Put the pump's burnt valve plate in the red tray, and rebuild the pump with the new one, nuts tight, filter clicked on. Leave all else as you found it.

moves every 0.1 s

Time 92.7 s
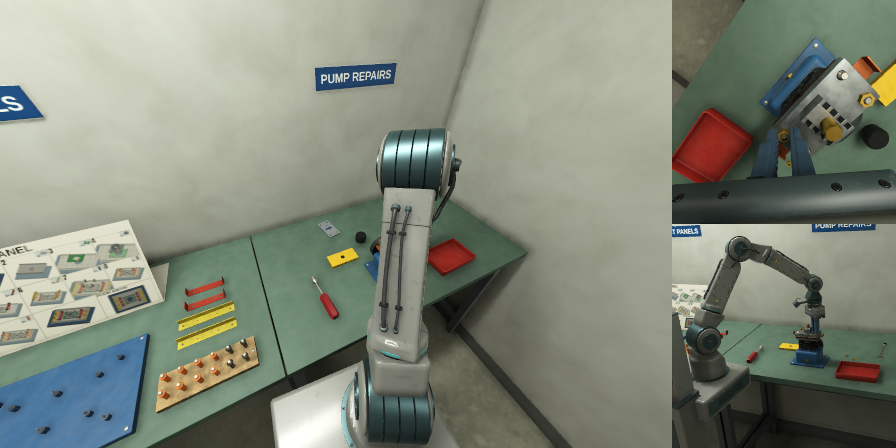C540 R563636397500600501402500519012e528534329 E480541

R499501499499437501500
R499501499499437500500
R499501499499438500500
R499501499499438501500
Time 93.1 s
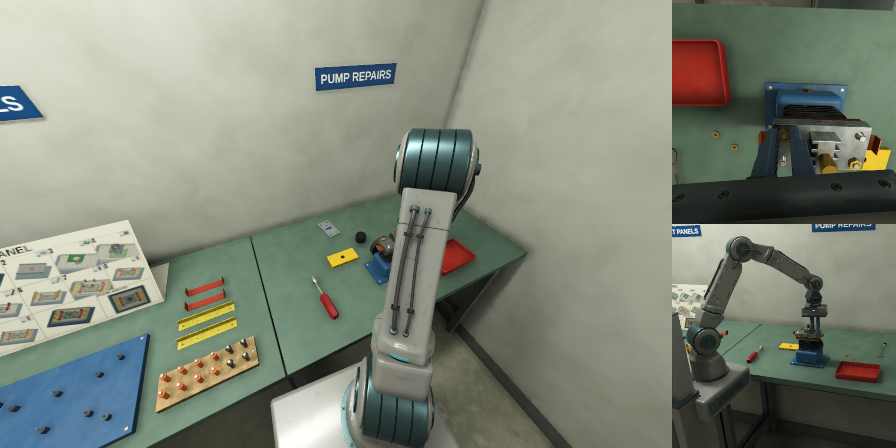C540 R563636397501600501422501437012e534533327 E480541

R500501499499437501500
R500501499499437501500
R500501499499438500500
R500501499499443500500
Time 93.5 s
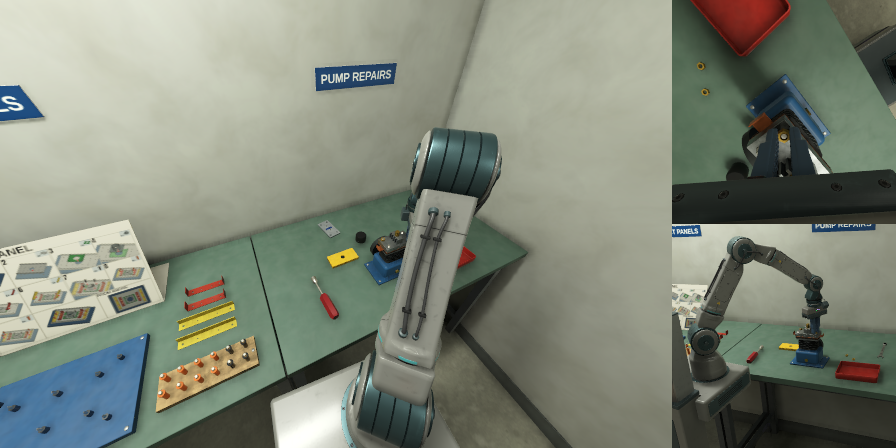C540 R563636397500600500498500400012e540533325 E480541

R500501500499463500500
R499501500500485501510
R499501500500498500509
hold
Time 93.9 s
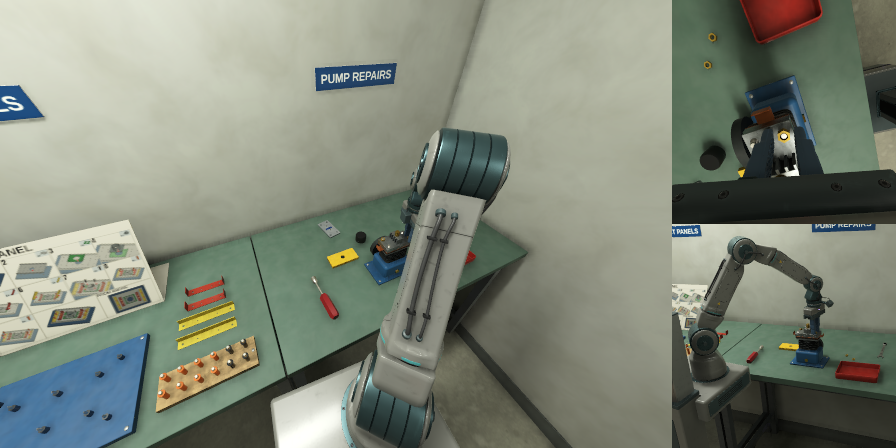C540 R562636397500600501520500402021e542533324 E480541

hold
R501500500499504500500
R501500500500524500500
R500500500500547500500
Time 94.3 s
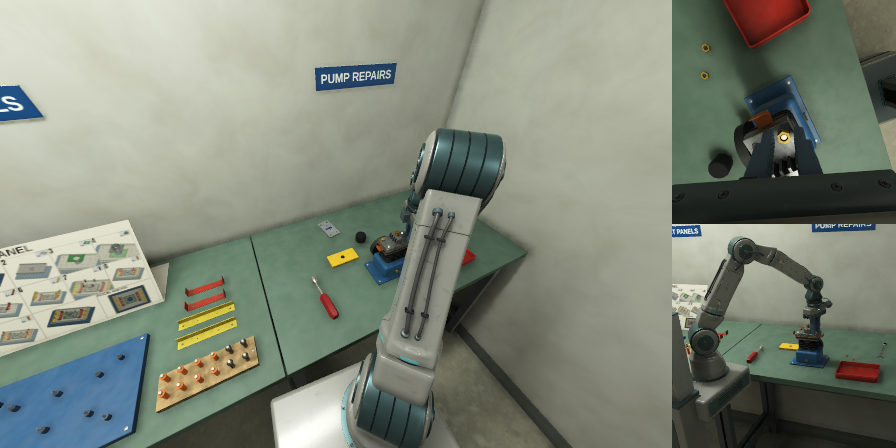C540 R563636397500600500499500400021e541533325 E480541

R500499500500560500500
R500500500500563500500
R500500500500563499500e483501506
R500500500500563499500
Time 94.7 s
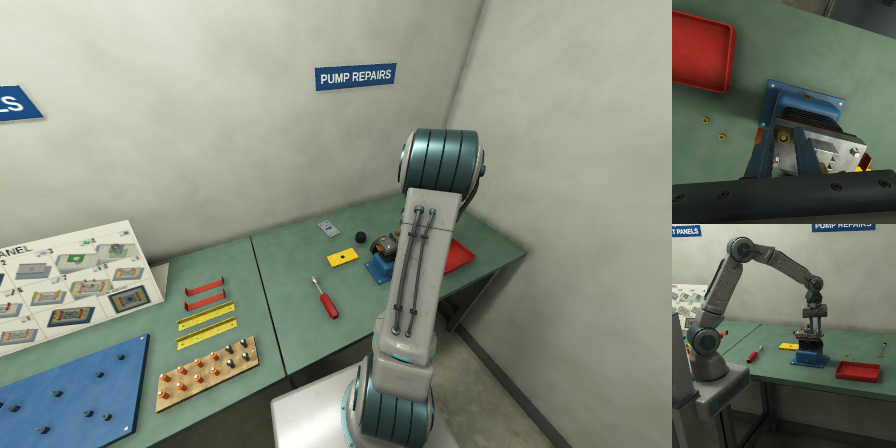C540 R563636397500600500423500436021e535533327 E480541

R499499500501563499500
R500500500501563500500
R500500499501563500500
R500500500500563500500
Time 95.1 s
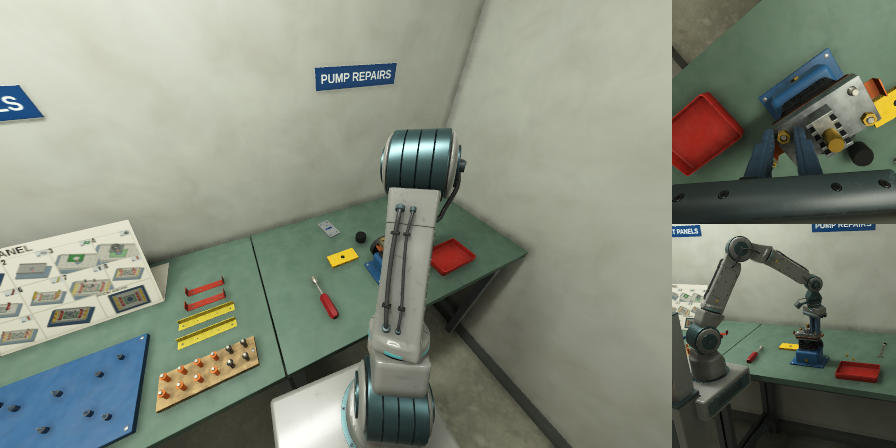C540 R563636397500600501402500519021e530534328 E480541

R500500500500563500500
R501500500500563500500
R500500500500563499500
R500500500500563499500
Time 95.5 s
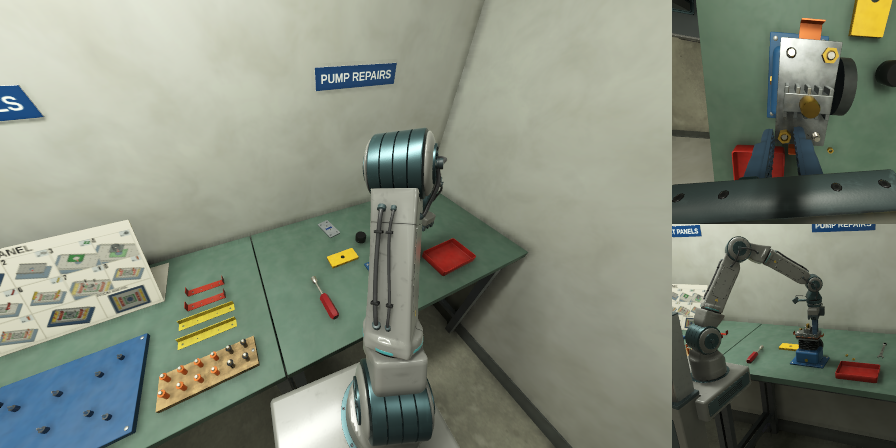C540 R562636397500600500451500587021e524535331 E480541

R500500500500562499500
R501500500501562500500
R500500500501563500500e480508509
R500500500500563500500
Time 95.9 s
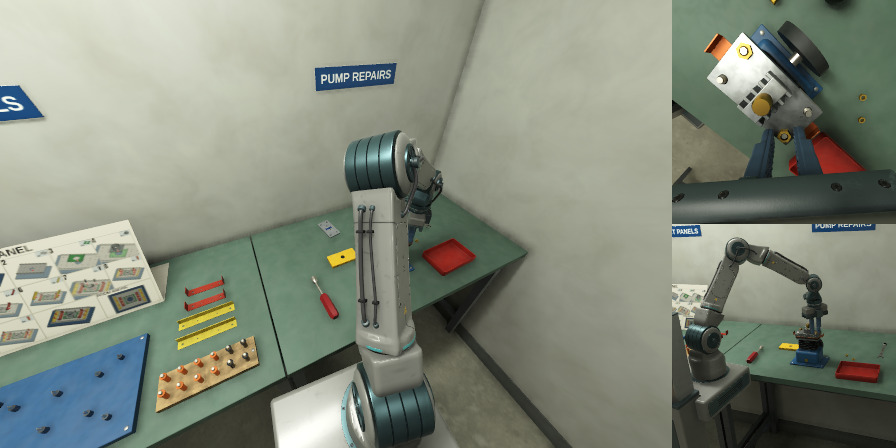C540 R563636397500600500536500593021e517538334 E480541

R499500500500563499500
R500500500500563499500
R500500499501563499500
R500500500501562499500
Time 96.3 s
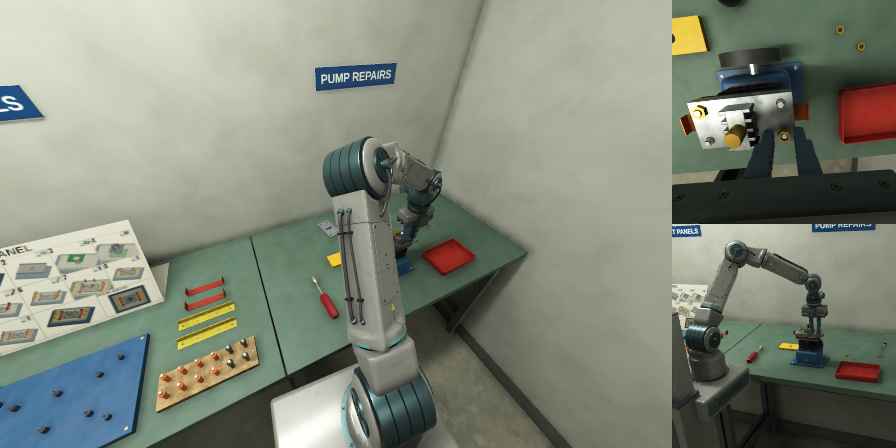C540 R563636397500600500595500532021e509542338 E480541

R501500500500561500500
R501500500500557500500
R501500500500537500500
R499500500500515499500
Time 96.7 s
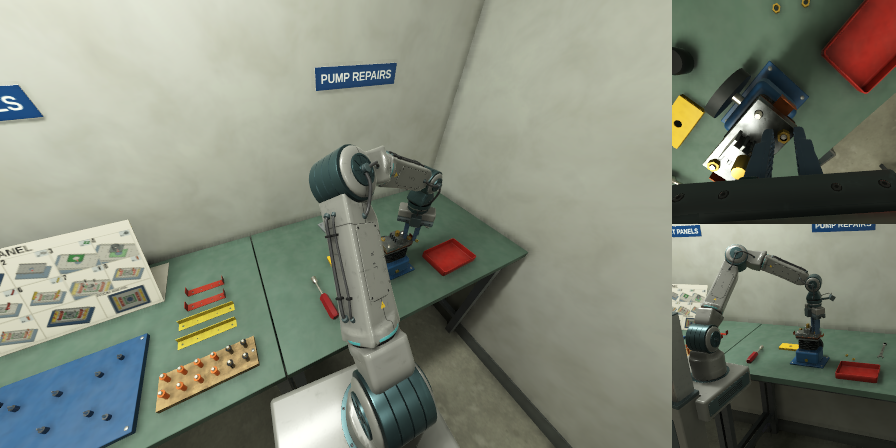C540 R563636397500600500595500469021e503547342 E480541

hold
R500500500500500500500
hold
R500500500500500500479
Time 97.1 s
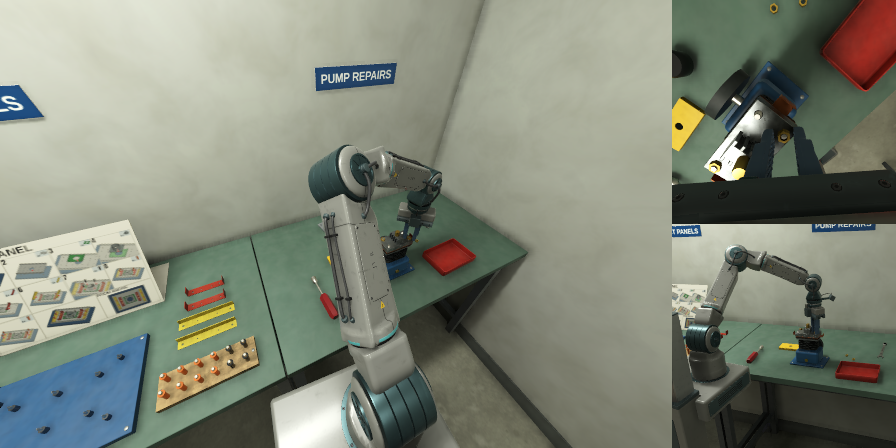C540 R563636397500600500595500468021e502547342 E480541

hold
hold
hold
R500500500500487500500
R500500500500463500500
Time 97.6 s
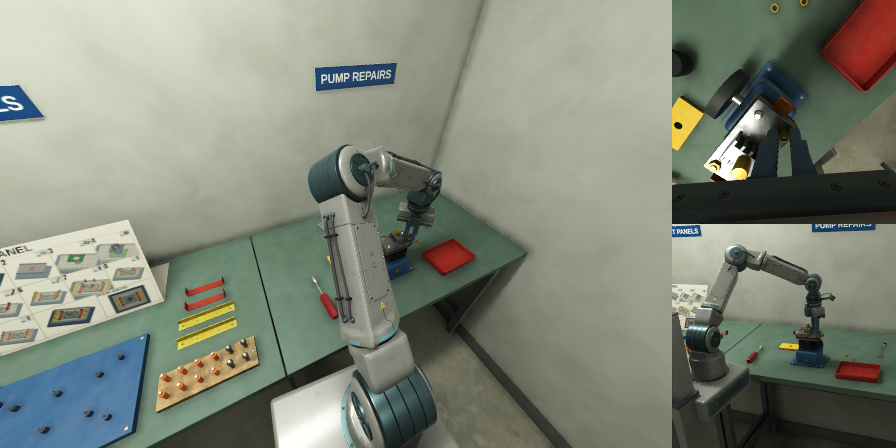C540 R563636397500600500596500473012e503547342 E480541

R500500500500445501500
R500500500499438501500
R500500500499437501500
R500500500499437501500
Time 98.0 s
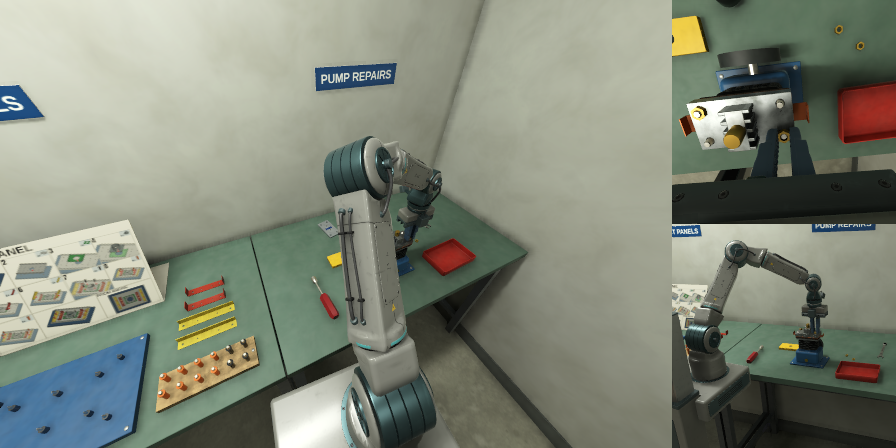C540 R563636397500600500586500551012e510541338 E480541

R500500500500437501500
R500500500500437501500
R500500500499437501500e516493493
R500500500499438501500
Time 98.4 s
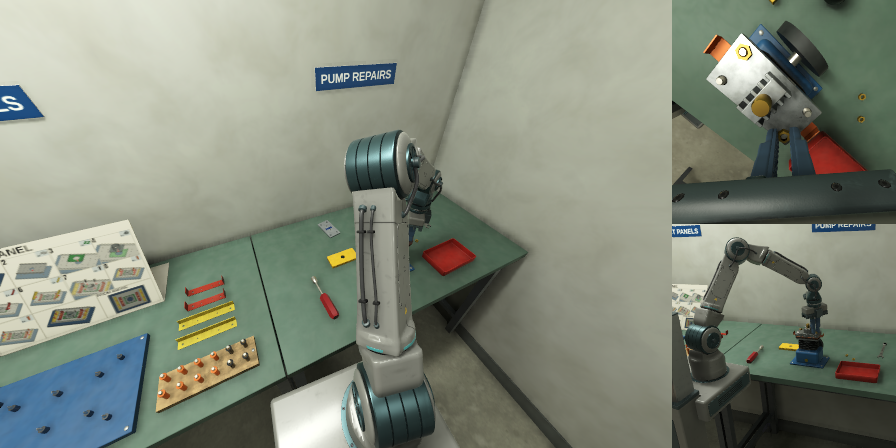C540 R563636397500600500515500599012e518537334 E480541

R500500500499438501500
R500500500499437501500
R499500500499437501500
R499500499499437501500
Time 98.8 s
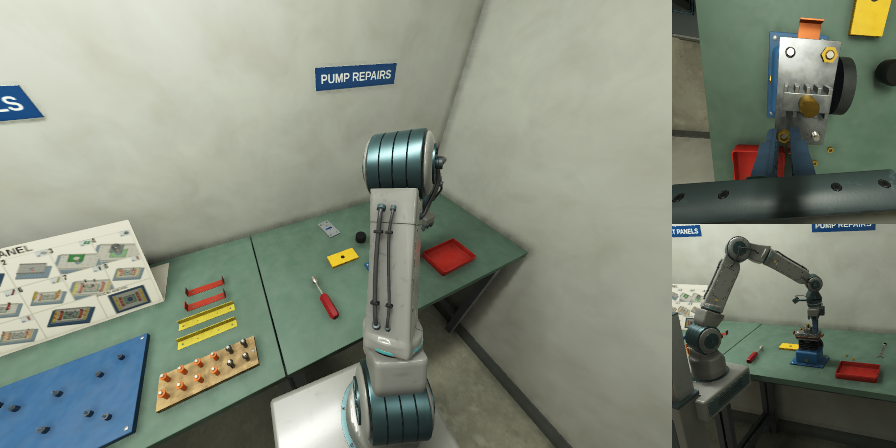C540 R563636397500600500434500575012e524535331 E480541

R499501499499437500500
R499501499499437500500
R499501499499437501500
R500501499499437501500
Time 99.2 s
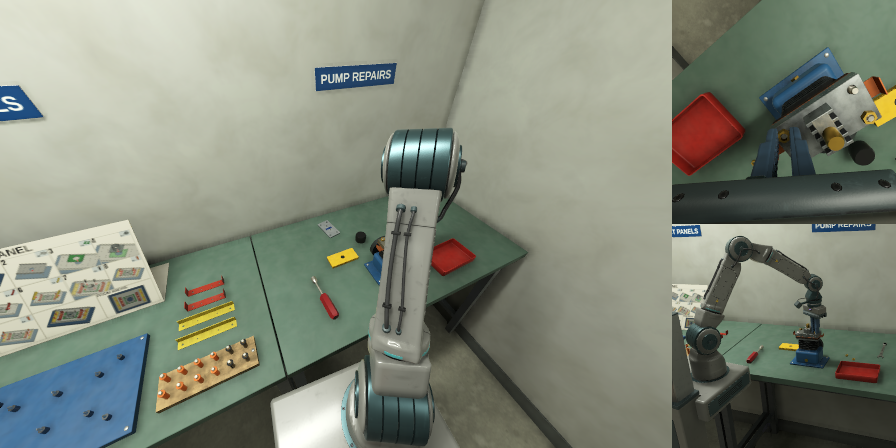C540 R563636397500600500400500497012e530533328 E480541

R500501499499437501500
R499501499499437501500
R499501499499450500500
R500501500500473500500
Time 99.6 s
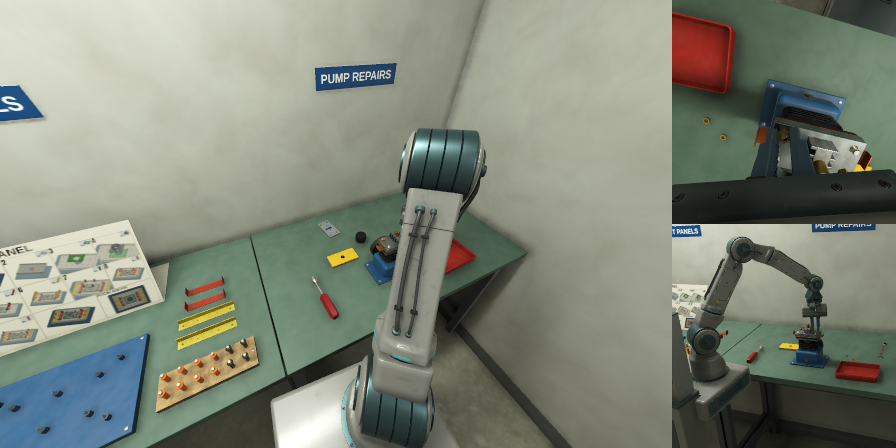C540 R563636397500600500434500425012e536533326 E480541

R500500500
R500498500
hold
hold
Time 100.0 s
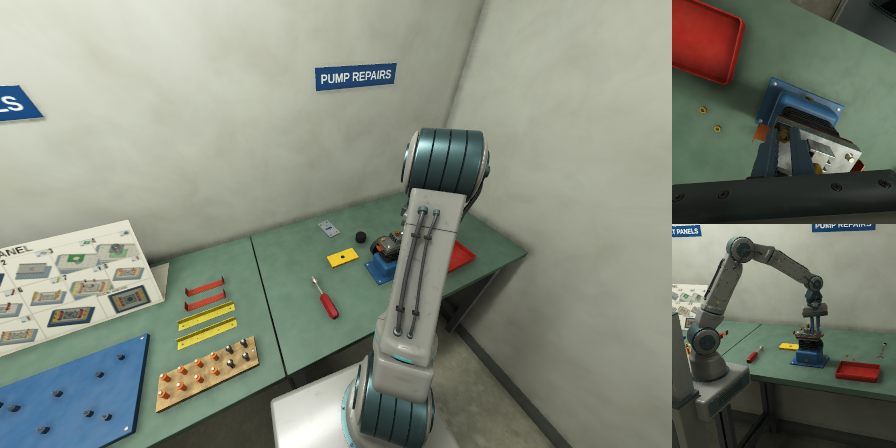C540 R563635397500600500440500420012e536533326 E480541

hold
R499488500
R497474499
R490461497
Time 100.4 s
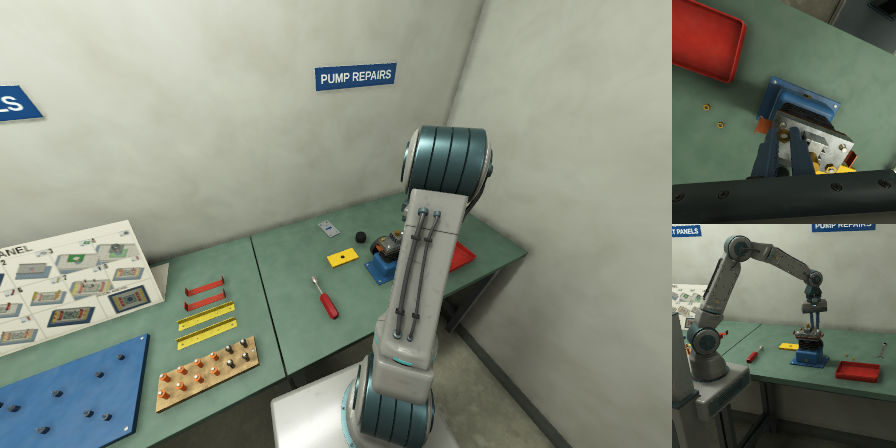C540 R562629397500600500439500420012e536531324 E480541

R481459493
R466468489
R453480484500501500500
R446494482500508500500
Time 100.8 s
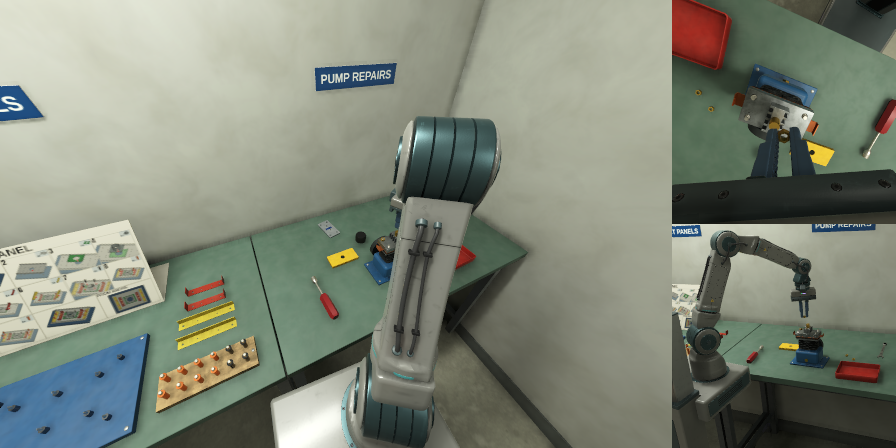C540 R547617391501600501438501421012e530526313 E480541

R445503481500517500500
R446512482499526500500
R447519483500530501500
R450528484500533501500
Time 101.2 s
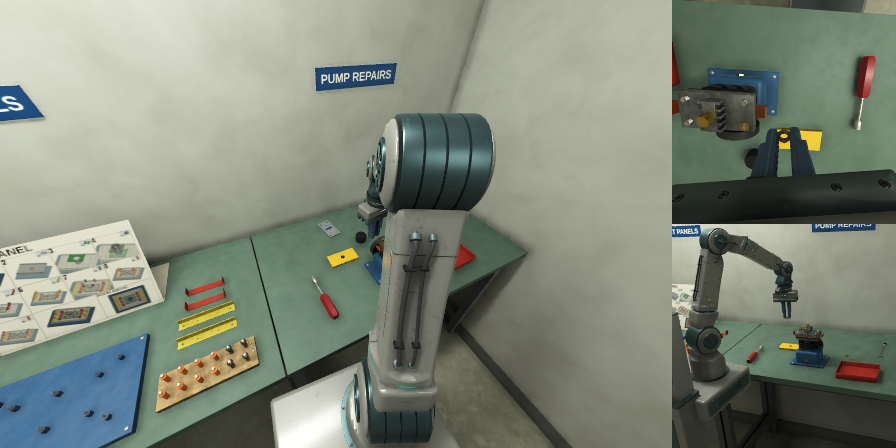C540 R526623384500600500415500448012e523523307 E480541

R455535485500534500500
R462542487500534500500
R468547489500531500500
R476552491500524501500
